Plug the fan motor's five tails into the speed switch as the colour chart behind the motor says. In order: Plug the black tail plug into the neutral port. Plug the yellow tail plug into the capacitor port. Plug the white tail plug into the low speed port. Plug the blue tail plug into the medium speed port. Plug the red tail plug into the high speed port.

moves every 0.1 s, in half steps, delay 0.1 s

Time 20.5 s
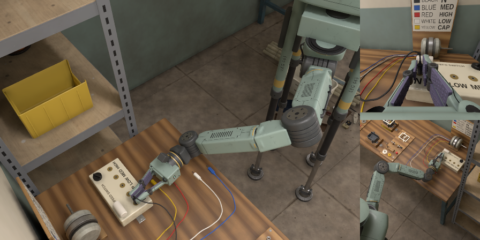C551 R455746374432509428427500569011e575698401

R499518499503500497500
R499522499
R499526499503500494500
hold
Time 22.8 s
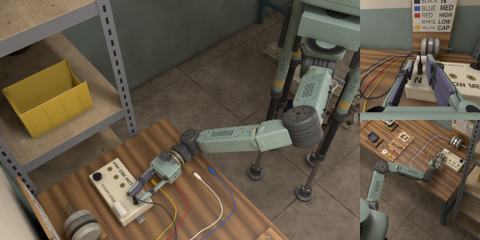C551 R458745376432510427427500568028e577696400

R533478535516490502500
R529478530523484501500
R519486520527480499500
R510494513530480499500
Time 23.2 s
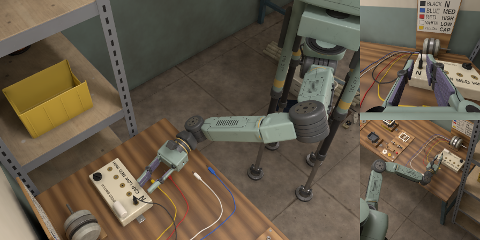C551 R464741383438519424421491561028e579691401

R504498507531478501500
R503498506531478501500
R501500504531478501500
R501500504531478501500
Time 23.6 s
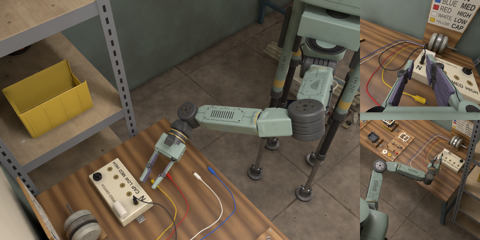C551 R465740384451537421413479544028e576692402

R501500504530478499500
R503498506530478499500e483500508
R503498506531478501500
R503498506531478501500
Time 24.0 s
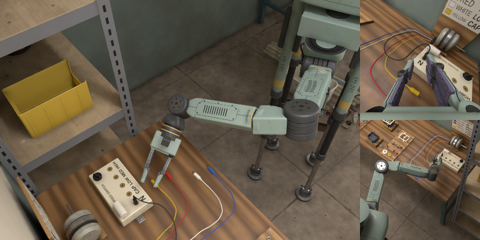C551 R466740385464555425407471523028e572693403

R501498504531478501500
R501498504531478501500
R503498506530480499500
R503500506530480499500
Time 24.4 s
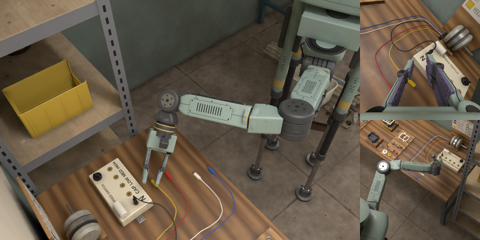C551 R466739387475572435406467500028e569695405

R501502504531478501500
R503504506531478501500
R501506507530478499500e484504509
R501510507530478499500
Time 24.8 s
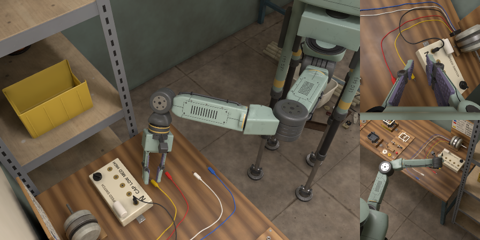C551 R466740388483584448407469480028e566697406

R501512507528480501500
R501514507530480502500
R501512507531478501500
R501512507531478501500
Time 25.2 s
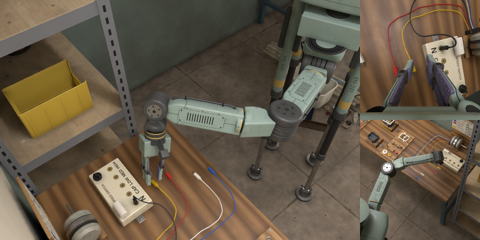C551 R467743390490594469413477457028e561700408

R500512506531478501500
R501514507531478501500
R501512507530480499500
R501514507528480501500
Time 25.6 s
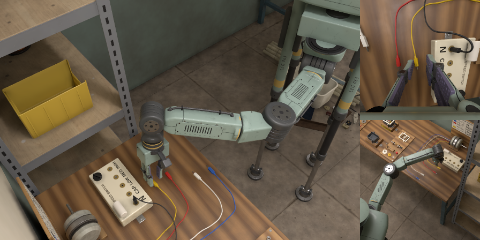C551 R467745391493599487420487441028e559703409

R500516506523484501500
R500516503517488500500
R500512503508494500500
R501508501503498500500
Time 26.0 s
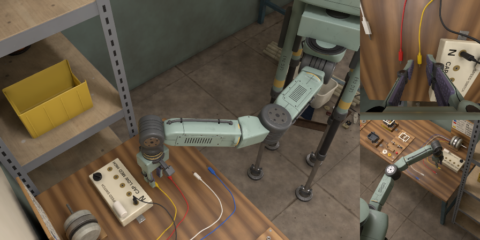C551 R467748392494600505429499430028e557707410

hold
hold
R502520496
R503538492
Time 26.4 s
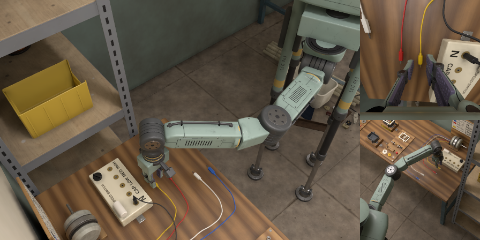C551 R467749392494600506429500430028e557707410

R502542493500502500500e506518494
R502530496e502508496
R501518499
R500510500
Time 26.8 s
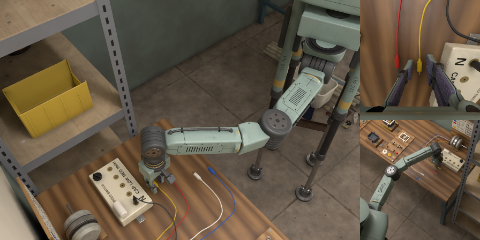C551 R468757391494600506428500431028e558711409

hold
hold
hold
R500500500500500500472
hold
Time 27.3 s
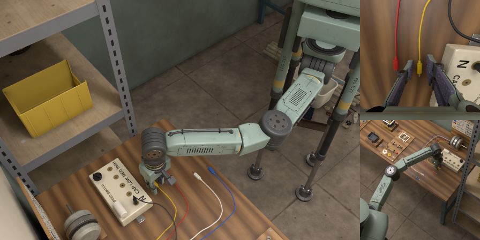C551 R468758391494600506428499431028e558711409

hold
hold
hold
hold
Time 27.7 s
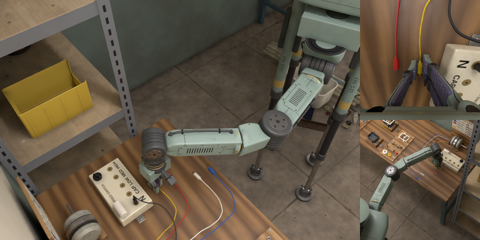C551 R468758391494600506428499430012e558711409

hold
hold
R500498500
R500492500
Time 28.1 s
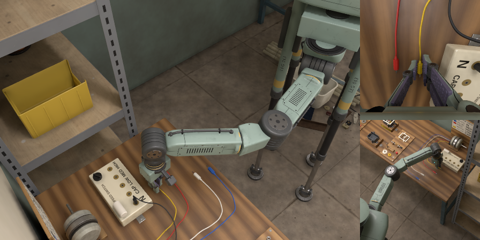C551 R468758391494600506428500430011e558711409

R500484500494504500500
R500472500486510500500
R499466499479514498500
R499466496475518499500
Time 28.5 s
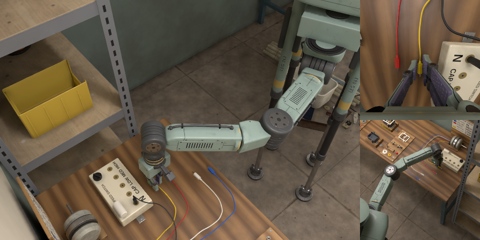C551 R468753391494600497424494436011e558708409

R496472496470522501500
R494480497469522499500
R492484497469522499500
R489488497469522499500e507478499
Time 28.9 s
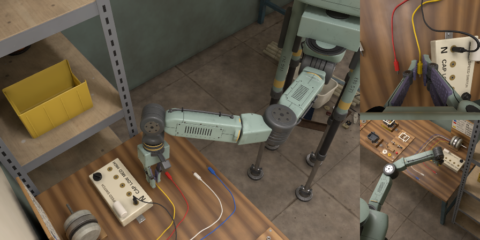C551 R466748390492597475414481452011e560704408

R490490496469520502500
R489488497467522501500
R489488497469522499500
R489488497469522499500
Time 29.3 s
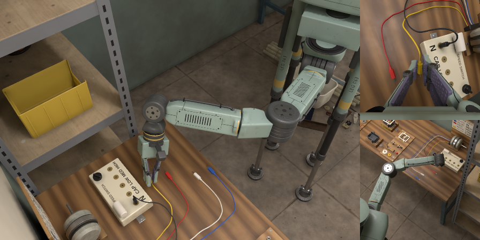C551 R464745389486588455408472472011e562700408

R490488496469522499500
R490488496470522501500
R489488497470522501500
R489488497467520501500
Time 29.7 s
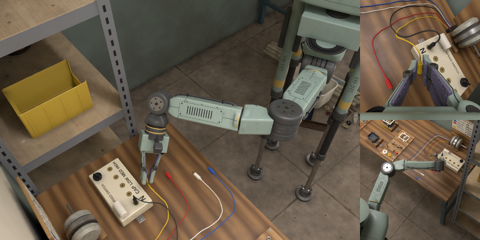C551 R462743388477576438405468495011e564697407

R487486498467520501500e508480500
R489486497469522499500e510480499
R489486497469522499500e511484497
R490488498469522499500e511486497
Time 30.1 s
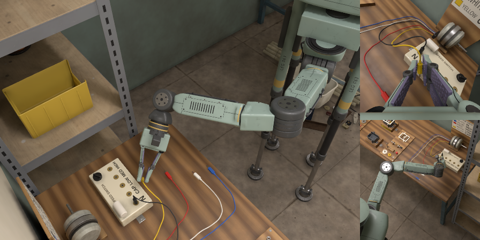C551 R459740388467559427406470518011e566694407

R490488498469522499500e511486497
R487488498469522499500
R487486498469522502500
R489488500467522501500
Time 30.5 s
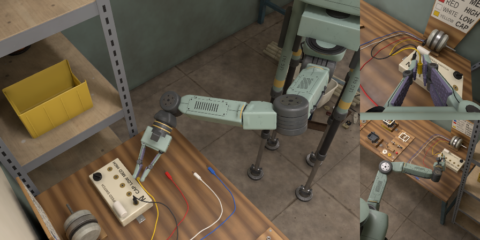C551 R457737388456544422410476537011e567692406

R487490495469522499500
R485492490469522499500
R483496485469522499500
R479502481470522501500
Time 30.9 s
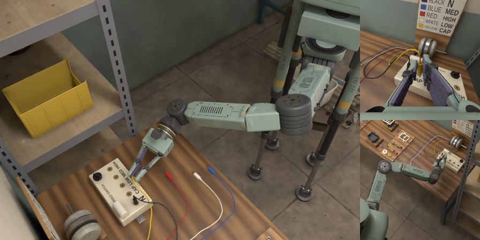C551 R453735386441523422419489558011e570690405

R478506480473520501500
R482510484476516501500
R489512491484510501500e497508500
R494518494493506501500
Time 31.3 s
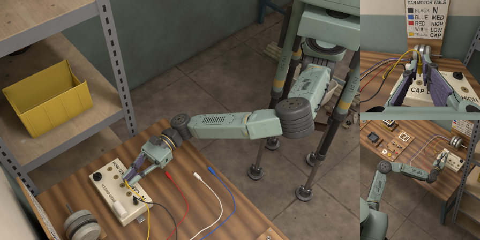C551 R450737382433510427426499568011e570692405

R499516499
R500512500
R500506500
hold
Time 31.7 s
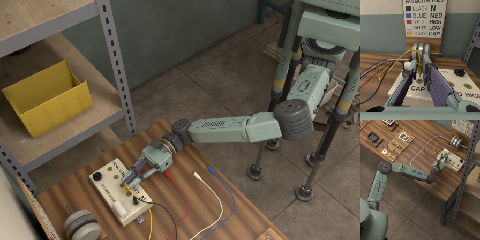C551 R449740382431509428427500569011e569694404

hold
R500504500
R501508499
R501512499
R501516499
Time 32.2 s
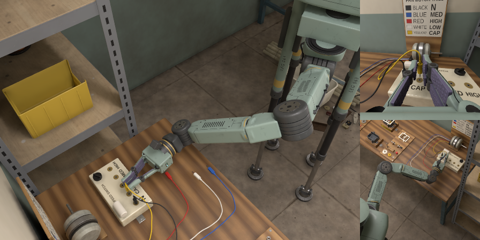C551 R449741382431509428427500569011e569696404

R500518500
R499516501
R500512500
R500510500
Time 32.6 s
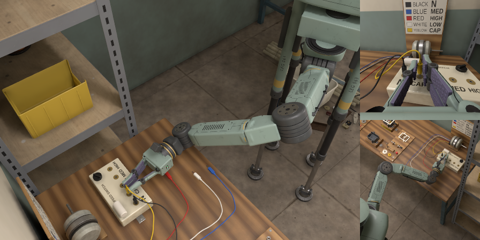C551 R449744382431508428427499569011e569698404

hold
R500508500
hold
hold
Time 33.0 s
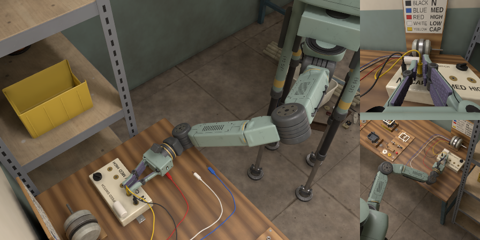C551 R449745382431508428427499569011e568698404

R500508500500500497500
R500514500502500496500
R500522497
R500528497504500496500
R500532497
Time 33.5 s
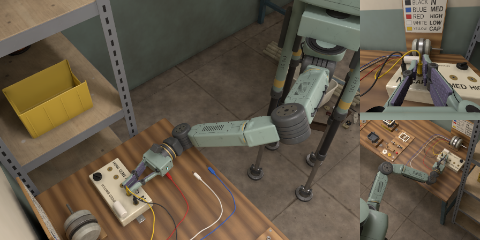C551 R449746382431508428427500569011e568699404

R500528497504500496500
hold
hold
R500520497
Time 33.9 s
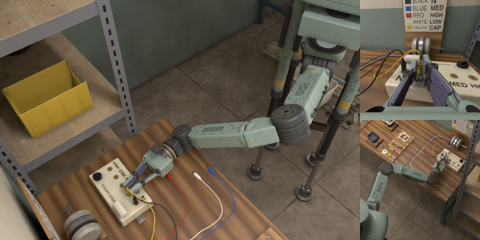C551 R449747382431508428427500569011e568700404

R501514499504500496500
R500506500501500499500e497490503
R500498500e497490503
hold
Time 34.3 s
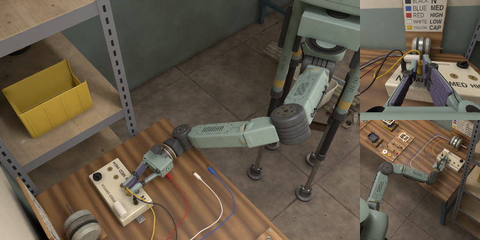C551 R449747382431509428427500569011e568699404

hold
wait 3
R501496499
hold
hold
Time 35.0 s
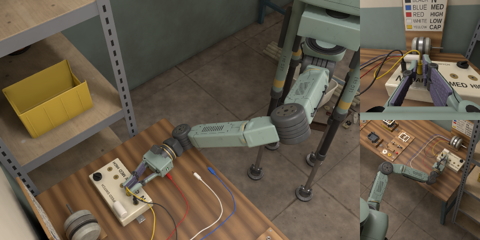C551 R449747382431510428428500569011e568698404

hold
R500496500497498500517
hold
R501500501500500500500
hold
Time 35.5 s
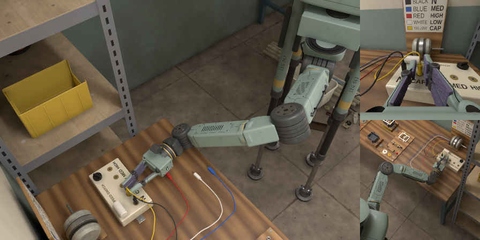C551 R449746382432509427427500568023e568698404

hold
hold
R503500503
R507500507
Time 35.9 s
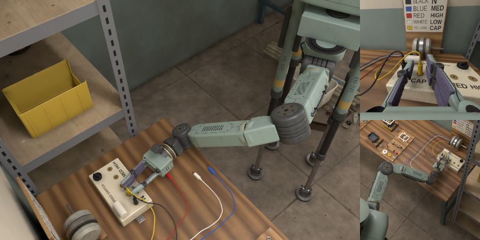C551 R449746382432509427427500569028e568698404

R515494516503498500500
R526486528506496500500
R535480533511492500500
R540476534518488499500
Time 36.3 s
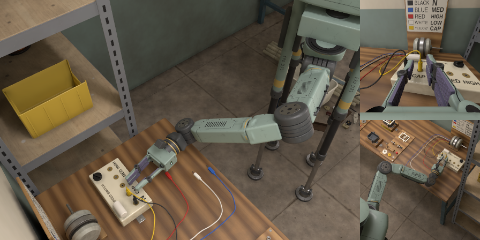C551 R454744386433511427426498567028e570696404

R539480526524482499500e510476502
R535488516530480499500e507482502
R532496508533478499500e506490500
R532498502533476499500
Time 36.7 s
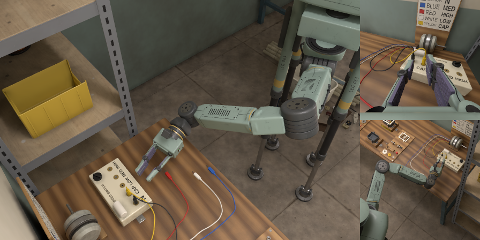C551 R463740391445528422417485553028e574691403

R531500504533476499500
R528500504533478499500
R528500504533478499500
R531498504533478499500
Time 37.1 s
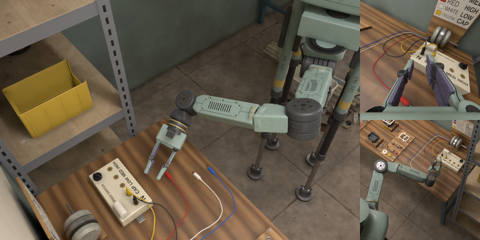C551 R469740392458548423409474534028e575692402

R531498504533478499500
R531498504533478499500
R530498505533478499500
R531498504533476499500e510502496
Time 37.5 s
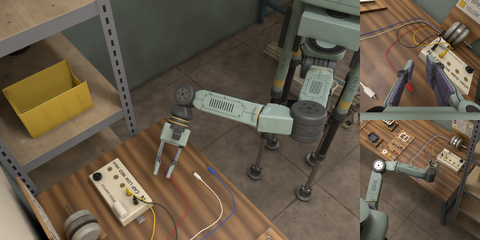C551 R475740393468564430406469514028e577693401

R531498504533478499500
R530498505533478499500
R530502505533478499500
R531506504533478499500
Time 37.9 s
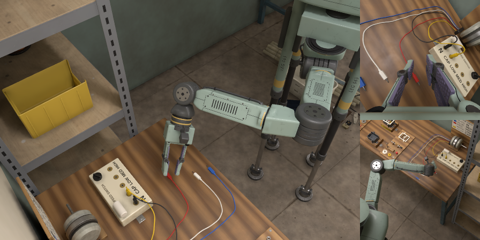C551 R483740394481581445406469488028e580695399

R532510505533478499500
R534512507531478498500
R534512507531478498500
R532512505533478499500e519520491
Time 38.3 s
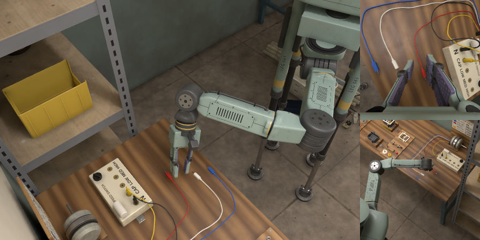C551 R490742395489592464409475466028e584700397

R532514505533478499500e521520491
R532514505533478499500e521524491
R532512508533478499500e524526491
R532512508533478499500
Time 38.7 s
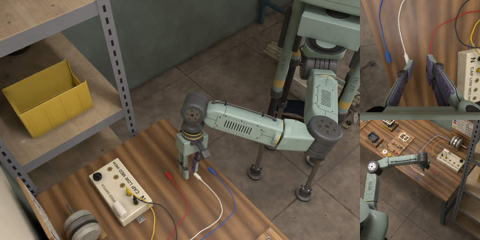C551 R496744397492598483416485449028e588704396

R532514505531480498500e528520492
R527516505527482499500e530504494
R518514505518486499500e521496496
R511512500510492499500
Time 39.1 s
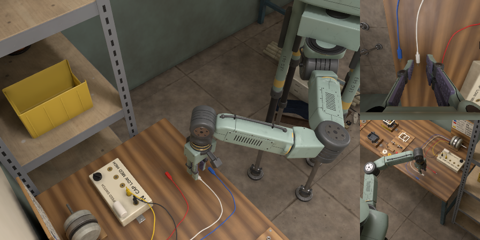C551 R502747398494600503424497435028e594707394

R503510500
R501504501503500500500
hold
hold
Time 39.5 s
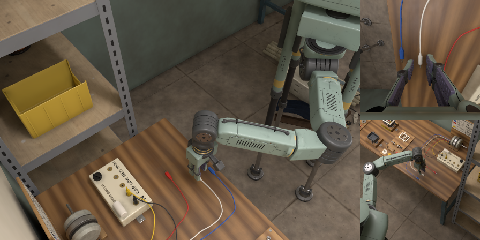C551 R503749398494600507425500433028e595708394

hold
hold
hold
R499502499
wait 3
R503520497
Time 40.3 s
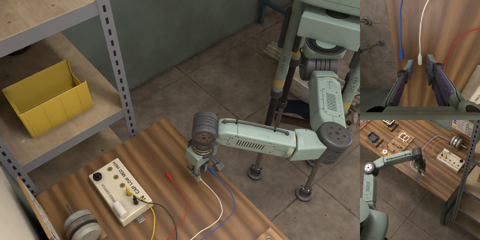C551 R503749398494600507425500433028e595708394

R504538496
R504540496500498500500
R501530499
R500520500
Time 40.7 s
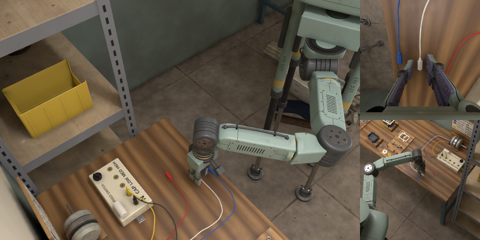C551 R504755397494600507426500433028e596712393

R500512500
hold
hold
R500500500
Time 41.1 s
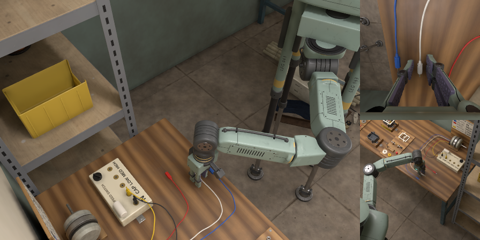C551 R504758397494600507426500433028e597713393

hold
R500500500500500500472
hold
hold
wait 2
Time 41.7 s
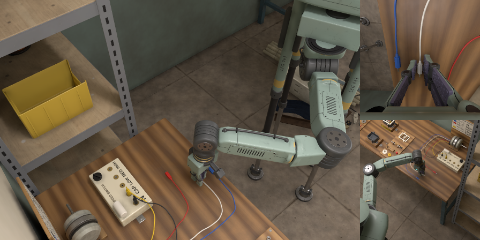C551 R504758397494600507426500433012e597713393

hold
hold
hold
hold
